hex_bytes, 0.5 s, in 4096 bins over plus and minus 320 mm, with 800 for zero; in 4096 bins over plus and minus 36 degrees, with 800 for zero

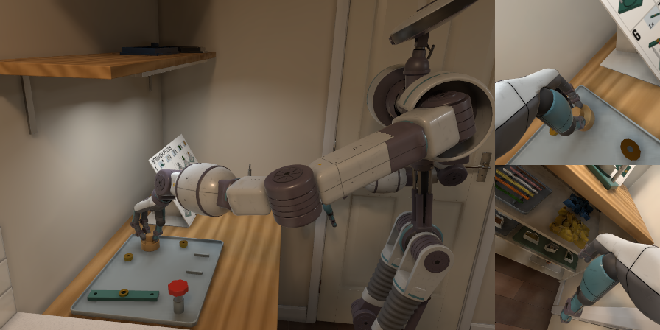R 359 802 1594, 10 99 5, -97 9 23, 119, tips 21 -14 152, 30 130 154, 6 130 155. L -312 640 1151, -1 100 0, 89 1 -46, 18, tips 22 -39 153, 30 -77 154, 6 -78 154. Base. Camera 1555, 1 31 95, 100 -3 0

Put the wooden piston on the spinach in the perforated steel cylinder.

8008008008008008000008008008008008008008008008008077FE6598097FE84BFA38067AD7DC8008387E88008217EF800800800
